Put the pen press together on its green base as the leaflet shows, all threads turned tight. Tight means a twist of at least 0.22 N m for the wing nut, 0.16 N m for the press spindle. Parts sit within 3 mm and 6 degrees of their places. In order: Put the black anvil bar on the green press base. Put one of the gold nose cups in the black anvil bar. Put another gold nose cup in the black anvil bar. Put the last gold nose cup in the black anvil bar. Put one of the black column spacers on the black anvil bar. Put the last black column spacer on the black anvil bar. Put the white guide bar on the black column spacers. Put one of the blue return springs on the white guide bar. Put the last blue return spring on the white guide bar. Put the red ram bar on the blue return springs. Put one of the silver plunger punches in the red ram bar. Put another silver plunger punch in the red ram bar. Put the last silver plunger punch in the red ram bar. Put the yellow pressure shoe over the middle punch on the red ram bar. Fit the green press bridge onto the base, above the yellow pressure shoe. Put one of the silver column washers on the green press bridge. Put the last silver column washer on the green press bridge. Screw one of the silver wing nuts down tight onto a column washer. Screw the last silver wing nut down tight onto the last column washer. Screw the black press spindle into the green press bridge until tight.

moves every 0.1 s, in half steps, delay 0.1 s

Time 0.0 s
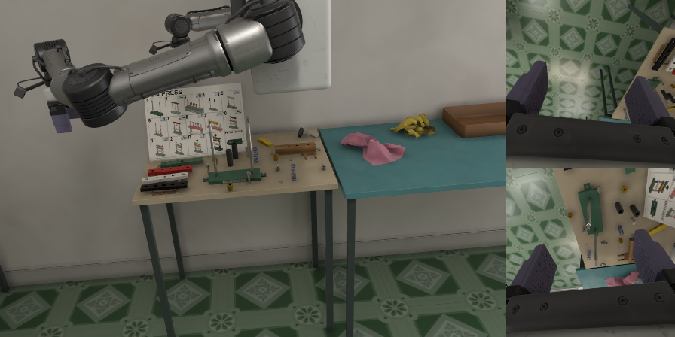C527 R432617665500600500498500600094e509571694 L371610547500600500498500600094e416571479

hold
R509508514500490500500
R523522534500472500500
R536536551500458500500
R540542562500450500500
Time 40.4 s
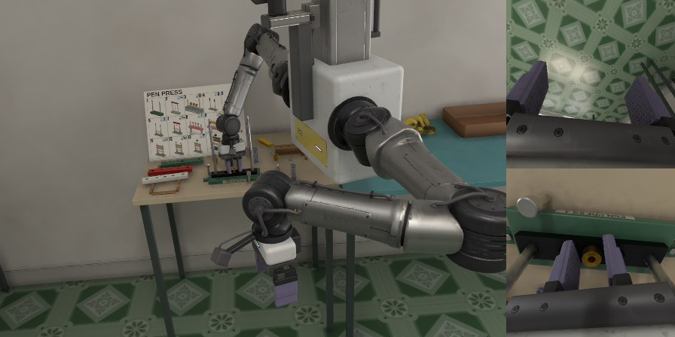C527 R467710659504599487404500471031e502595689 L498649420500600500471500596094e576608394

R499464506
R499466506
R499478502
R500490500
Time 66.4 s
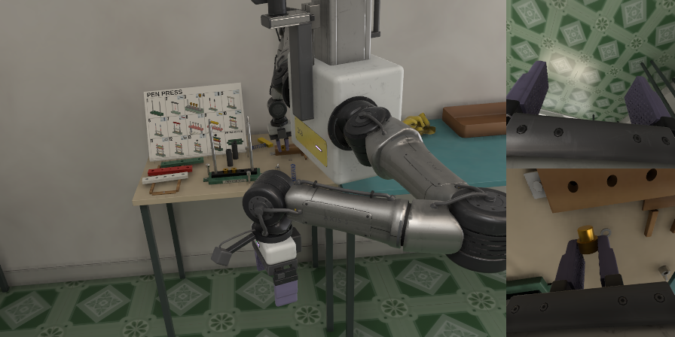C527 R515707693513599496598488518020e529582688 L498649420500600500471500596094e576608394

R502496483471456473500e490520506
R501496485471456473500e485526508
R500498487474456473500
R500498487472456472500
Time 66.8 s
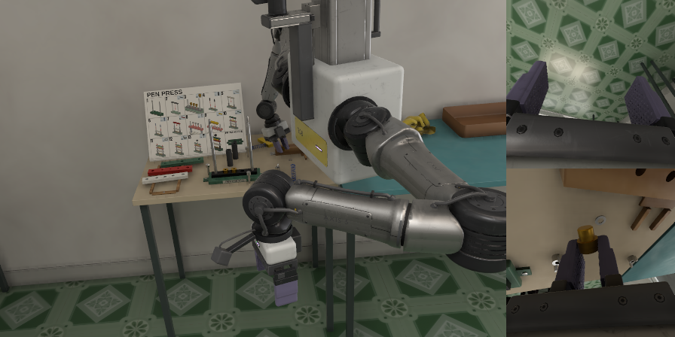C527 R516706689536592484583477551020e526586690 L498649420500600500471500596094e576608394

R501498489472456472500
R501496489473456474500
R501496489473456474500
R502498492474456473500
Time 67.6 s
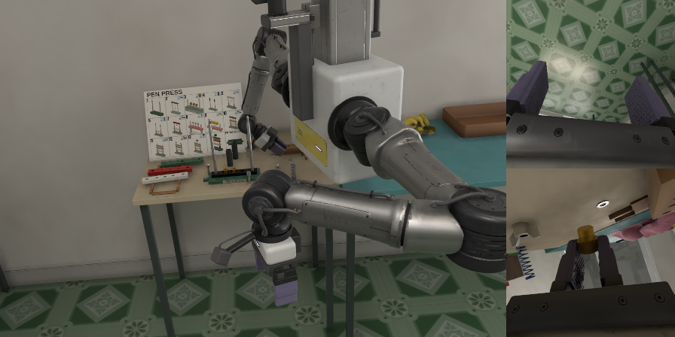C527 R516705686576564488528484595020e510597691 L498649420500600500471500596094e576608394

R500500496476462476500
R499506497479466480500
R499514497487478486500
R498520499495490493500
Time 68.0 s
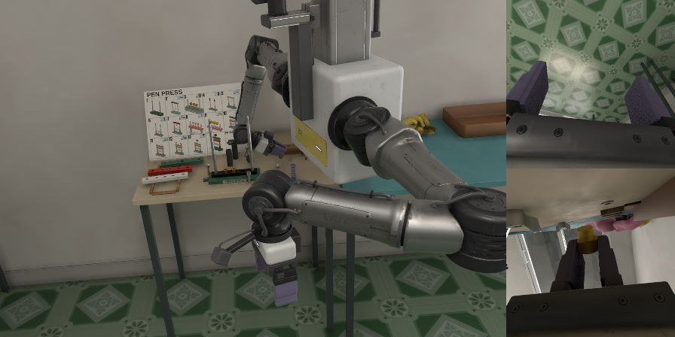C527 R516706685587550500501498600020e502604690 L498649420500600500471500596094e576608394

R500516500498496499500
hold
R502500501500500500500
hold
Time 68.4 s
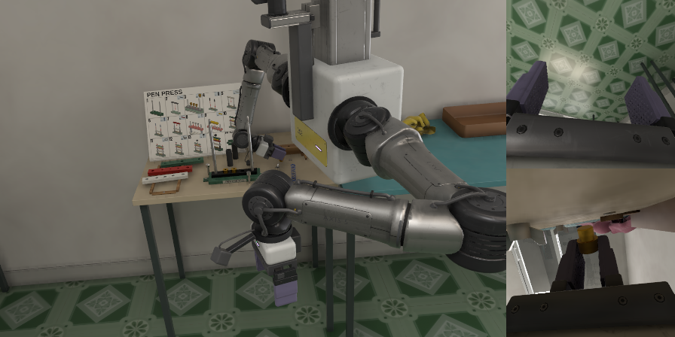C527 R516708685587548502498500600020e499608690 L498649420500600500471500596094e576608394

hold
R500504500
R499506502
R499508502
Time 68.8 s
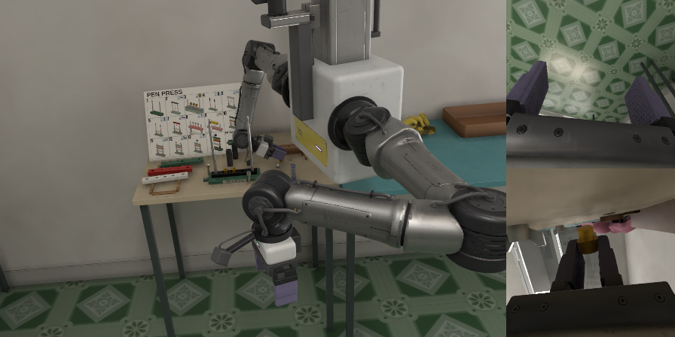C527 R516709685588548502498500600020e499608689 L498649420500600500471500596094e576608394

R500510500
R499508497
R498506499
R500504500
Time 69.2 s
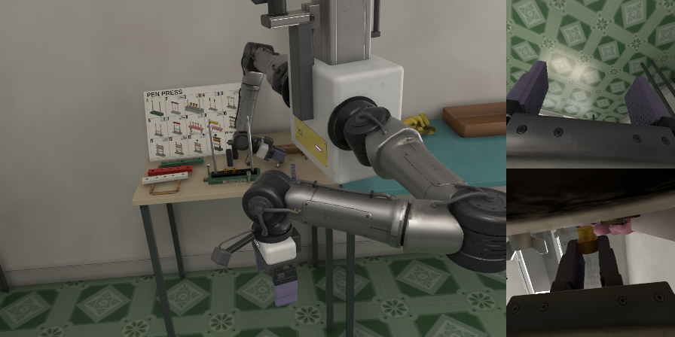C527 R516710685588548502498500600020e498610689 L498649420500600500471500596094e576608394

R500504500500500500515
hold
hold
R500502500
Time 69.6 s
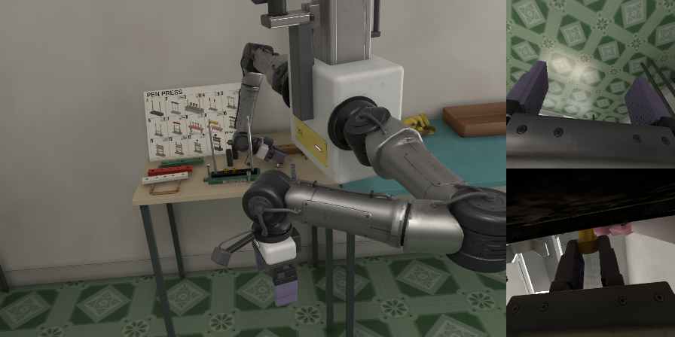C527 R516711685588548502498500600026e497610689 L498649420500600500471500596094e576608394

hold
hold
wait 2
R478478500
R459458501500502504500
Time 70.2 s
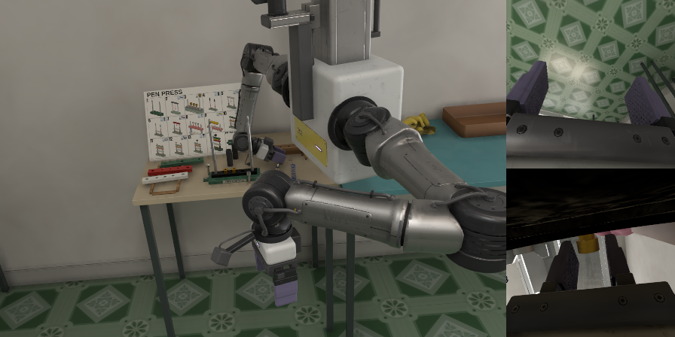C527 R516711685588548502498500600035e498609689 L498649420500600500471500596094e576608394

R462458500502508522500
R479468500504512540500e573438511
R496480500506514548500
R504488500505516550500
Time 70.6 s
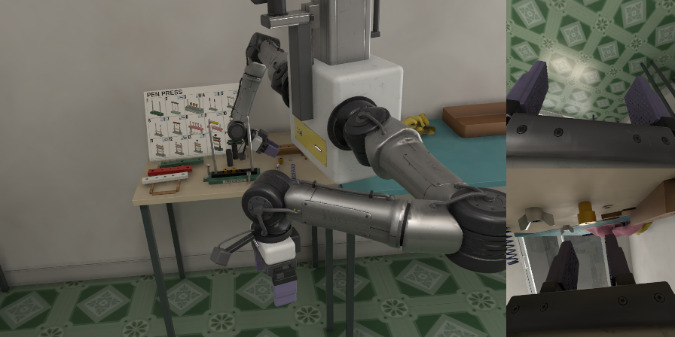C527 R509703685576565498504498600035e511598691 L498649420500600500471500596094e576608394

R504492500505516550500
R504494500504516552500
R506494501503516549500
R508492502503514545503e579464487
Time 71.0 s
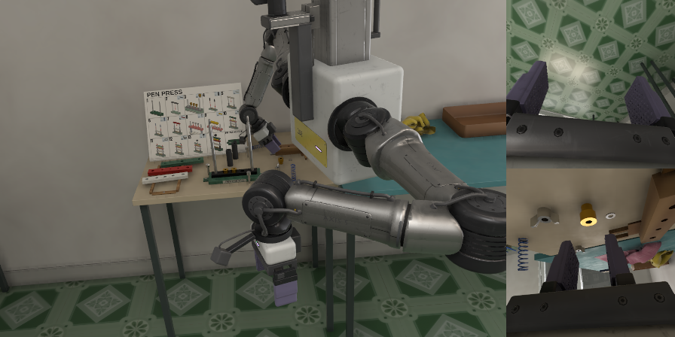C527 R510701685547588494516498599035e527586690 L498649420500600500471500596094e576608394

R504494502505510534500e565476489
R502496501503508524500
hold
hold
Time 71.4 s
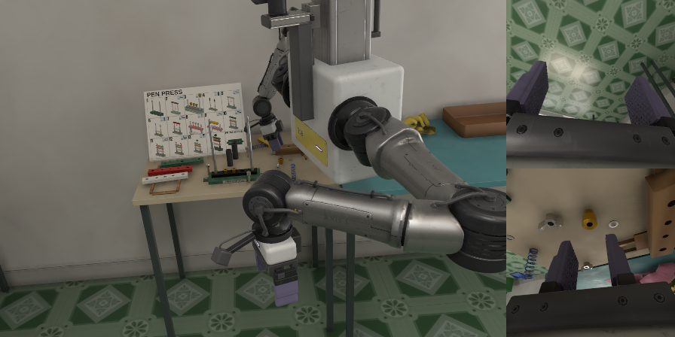C527 R511700685526596494524500597038e537583688 L498649420500600500471500596094e576608394

hold
R500500500500500500500
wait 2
R507524499
R513546498
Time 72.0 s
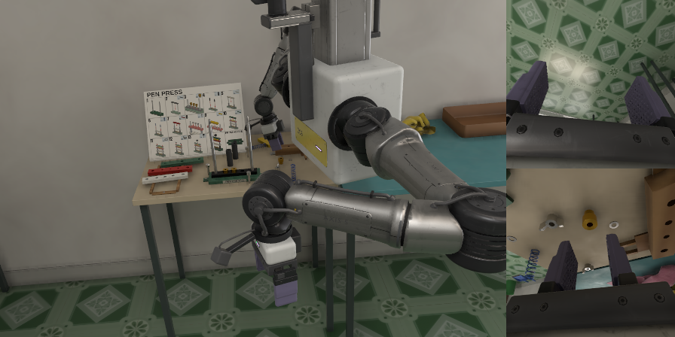C527 R511700685525597494524500597038e537583688 L498649420500600500471500596094e576608394

R514552496
R511544497
R510534498
R508526497
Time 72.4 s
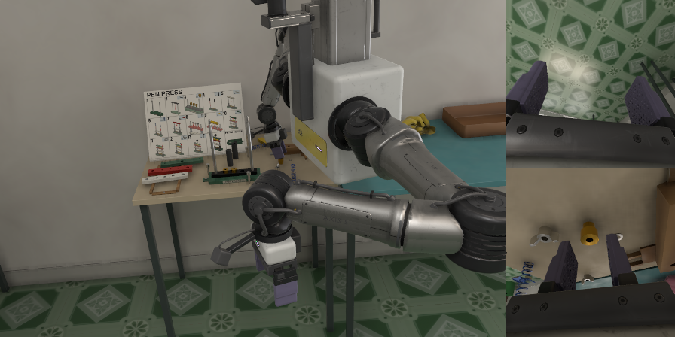C527 R514711684525597494524500597038e530590690 L498649420500600500471500596094e576608394

R504514500
hold
R500500500
R500500500500500500462
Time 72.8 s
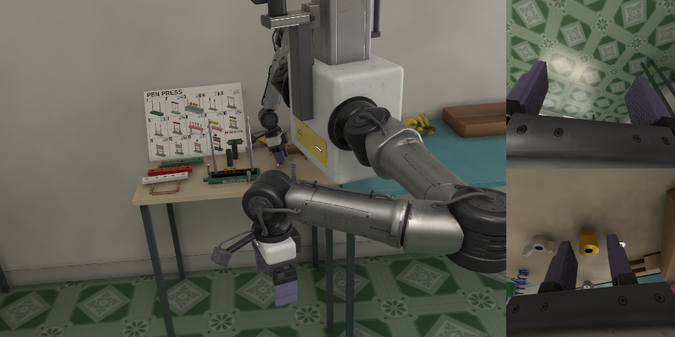C527 R514713684525597494524500597038e528591691 L498649420500600500471500596094e576608394

hold
hold
hold
hold
hold
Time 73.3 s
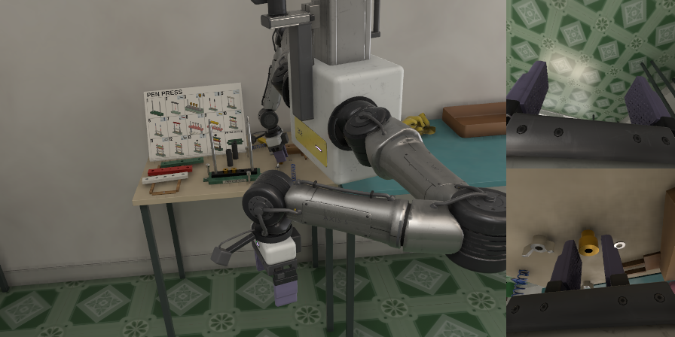C527 R514713684525597494524500597021e528591691 L498649420500600500471500596094e576608394

hold
hold
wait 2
R501466503e533476493
R499432511e556452484
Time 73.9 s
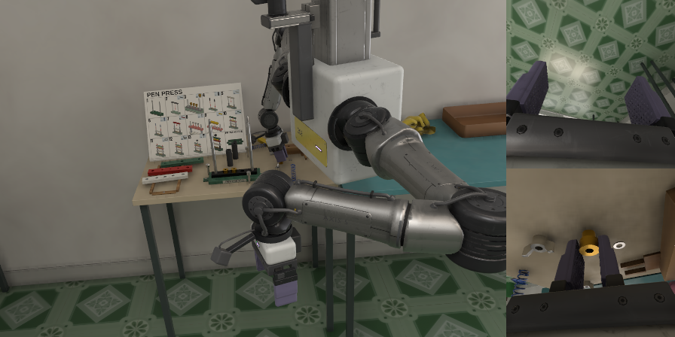C527 R514711684525597494524500597021e531589690 L498649420500600500471500596094e576608394

R501414532500502500500e560440477
R501410550500504500500e557442474
R498406560500504500500e556446471
R499408563500504500500
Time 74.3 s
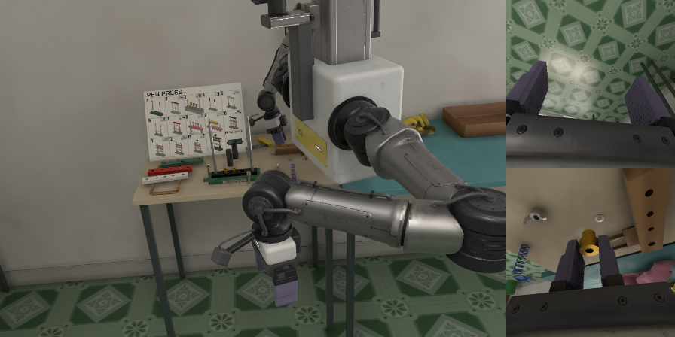C527 R514692693525597493526500597021e543577685 L498649420500600500471500596094e576608394

R499408563500504500500
R499406563500506500500
R491404556500506500500
R481404544500506500500
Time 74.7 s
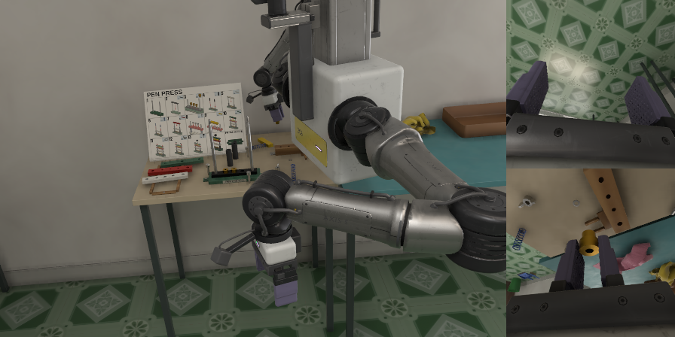C527 R514675705525597492529500596021e549571680 L498649420500600500471500596094e576608394

R462408516500506500500
R445418489500506500500
R432440457500506500500
R425458436500506500500
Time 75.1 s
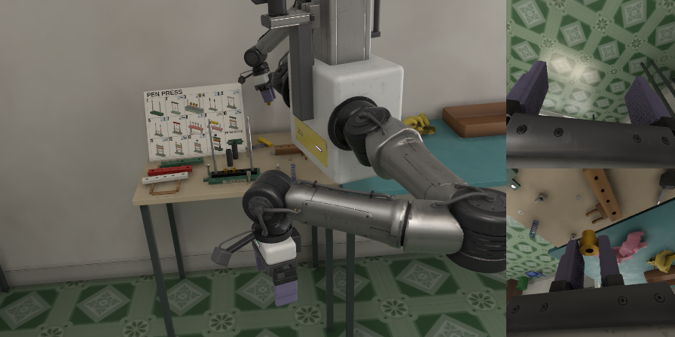C527 R505656706524597492533500594021e550563676 L498649420500600500471500596094e576608394

R425472424500506500500
R424476421
R425478420498504499500e464496508
R425480420497506501500e461500509
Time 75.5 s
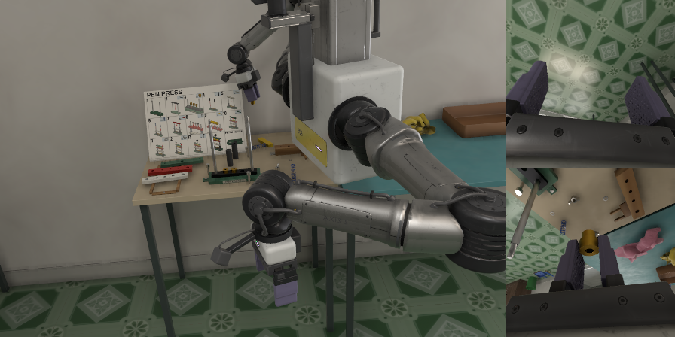C527 R487649688524597491536499593021e541558676 L498649420500600500471500596094e576608394

R426488418499506502500e451502511
R428498419500506500500
R439526423500506500500
R453556430499506502500
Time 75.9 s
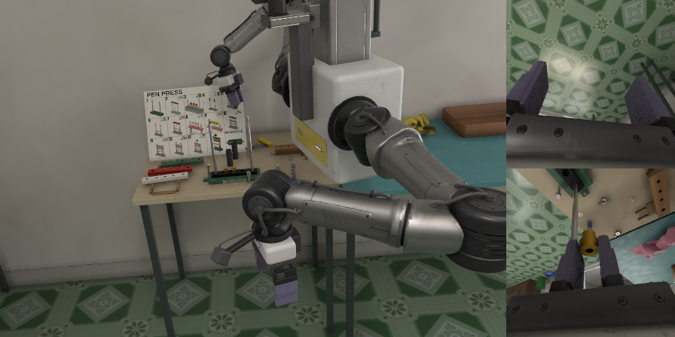C527 R472650671524597490540499591021e529560679 L498649420500600500471500596094e576608394

R477582449499506502500
R497598467500506500500
R512606481500506500500
R517608489499504502500
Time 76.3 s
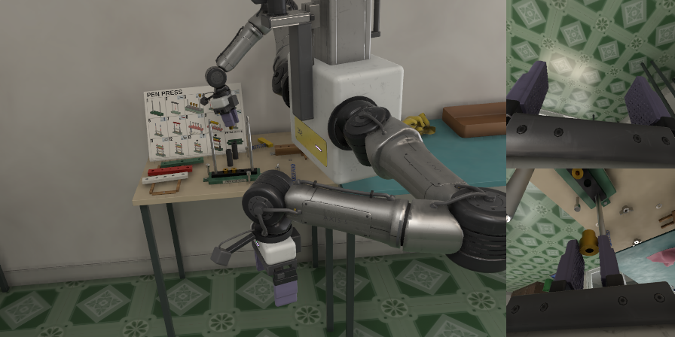C527 R470670663524597489544500590021e517569684 L498649420500600500471500596094e576608394

R520606492499504502500
R521606491500504500500
R519602490500504500500
R517594493500504500500
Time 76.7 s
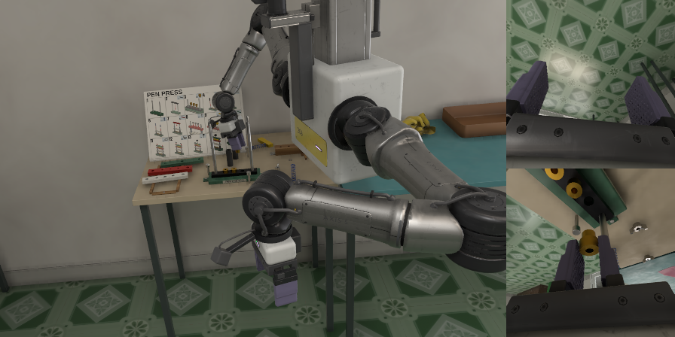C527 R474692661523597487547500588021e507581687 L498649420500600500471500596094e576608394

R511572497
R505548498
R500524500
R500508500
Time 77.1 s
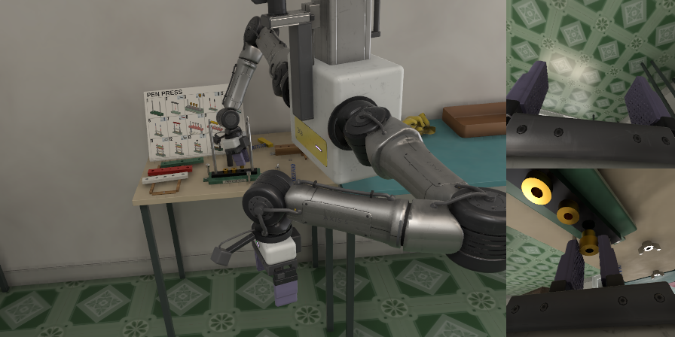C527 R476704660523597487548500588021e502589688 L498649420500600500471500596094e576608394

hold
hold
R500500500
R500506500
R499510502
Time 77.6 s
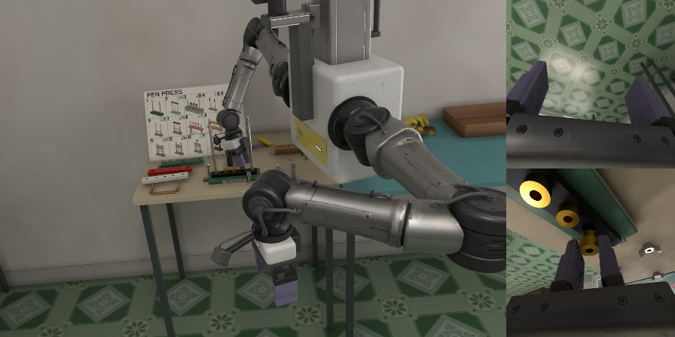C527 R476704660523597487548500588021e502590688 L498649420500600500471500596094e576608394

R500510500
R500510500
R500510500
R500510500
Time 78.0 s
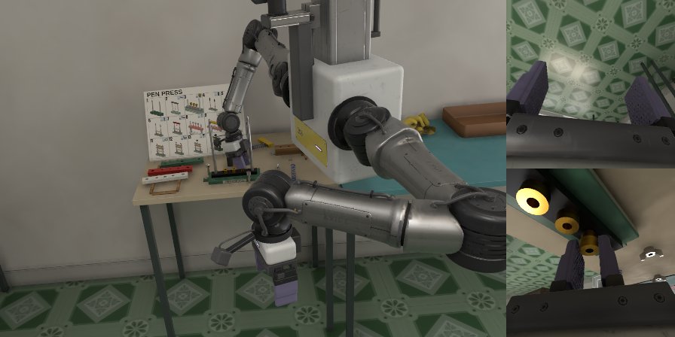C527 R476707660523597487548500588021e501592688 L498649420500600500471500596094e576608394

R500508500
R500510500
R500510500
R500508500
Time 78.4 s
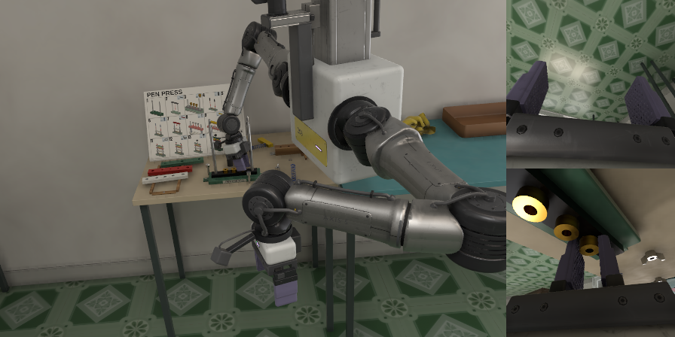C527 R476709660523597487548500588021e500593689 L498649420500600500471500596094e576608394

hold
hold
R500500500500500500510
hold
hold
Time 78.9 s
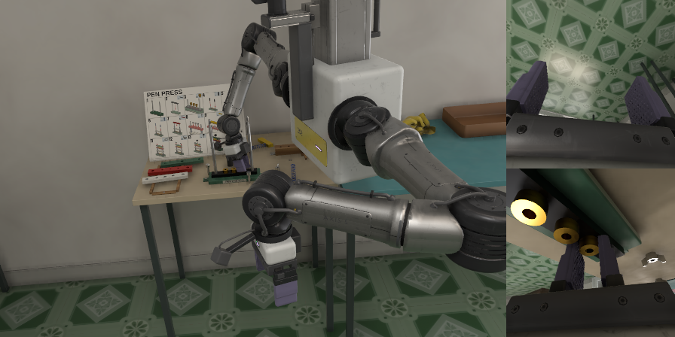C527 R476709660523597487548500588021e500594689 L498649420500600500471500596094e576608394

hold
R499494502
R493466505
R489434508
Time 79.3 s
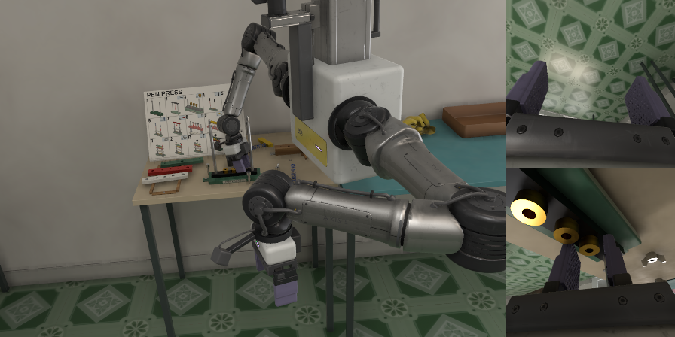C527 R476708661523597487548500588031e501592688 L498649420500600500471500596094e576608394

R493408512e544432494
R499396515500500500511
R503392515
R504392518501498503500
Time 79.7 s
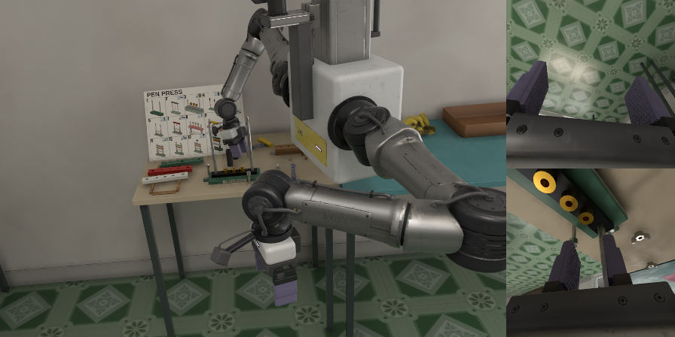C527 R475688663522597488548500588031e511576686 L498649420500600500471500596094e576608394

R506394523502496505500
R507394529500494509500
R509398539501490516500
R511404549501488523500e606458466
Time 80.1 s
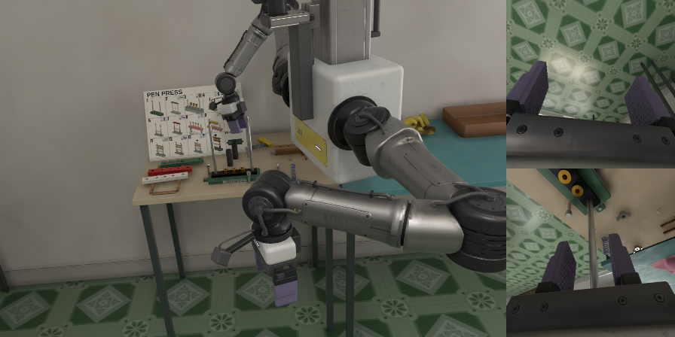C527 R476668668519598489546501589042e522564681 L498649420500600500471500596094e576608394

R514416559504482531500
R513434566504476540500
R510472562505472546500
R505512555506472548500
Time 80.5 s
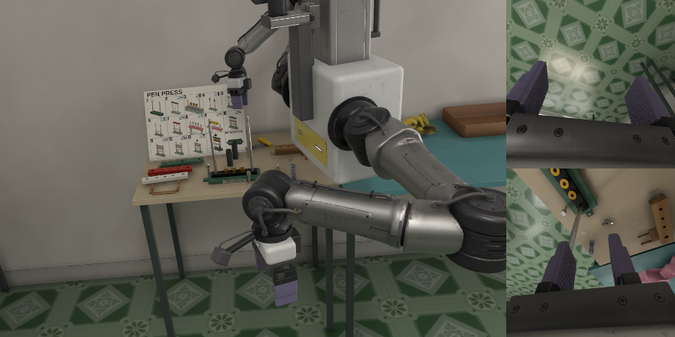C527 R478651679498600492532508594042e546558675 L498649420500600500471500596094e576608394

R499554540505472550500
R496580529505472550500
R495596522505474546500
R495604518506474544500
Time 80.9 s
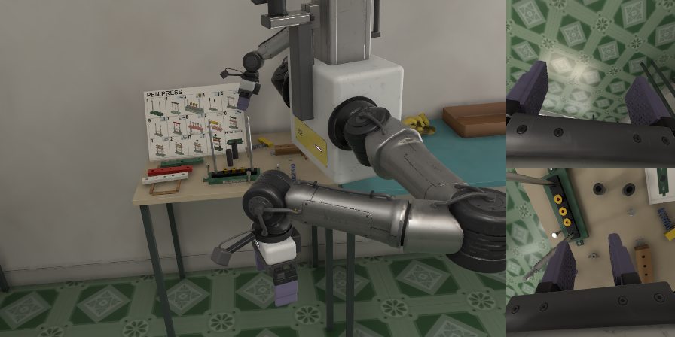C527 R478662689460591491505512599042e567582677 L498649420500600500471500596094e576608394

R493606514505476541500e542642506
R493604512505476541500e536644496
R495600513506478540500e529644484
R496596512505478537500e519640476
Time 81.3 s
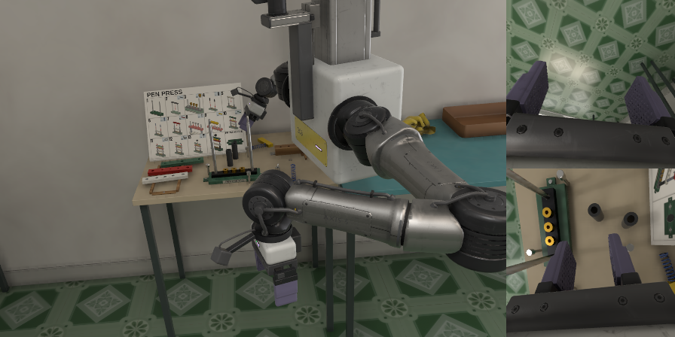C527 R477684692436575484484507598042e575613676 L498649420500600500471500596094e576608394

R496576507505482530500e503606481
R495552504504488522500e497560489
R498526504503494511500e496528495
R501508503e498508499
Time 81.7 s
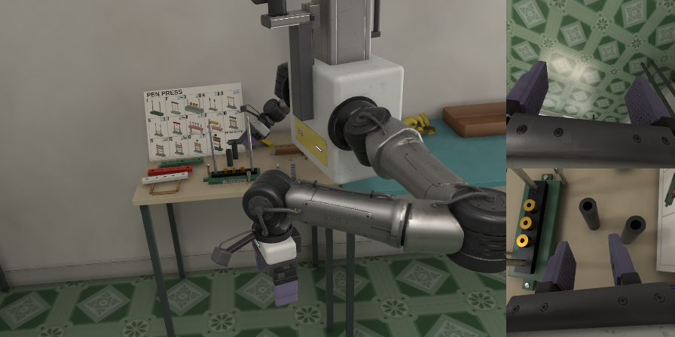C527 R476698693425562478473501596042e575628674 L498649420500600500471500596094e576608394

Re499498502
R502500501500500500500
hold
hold
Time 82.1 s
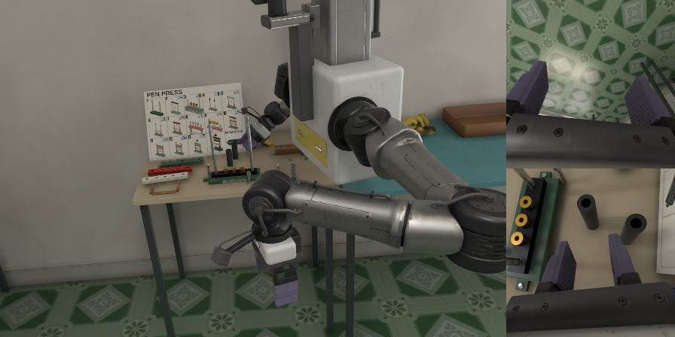C527 R476699694424561478472500596042e575630673 L498649420500600500471500596094e576608394

R476508494
R452516488
R445518484e455506526
R453516486
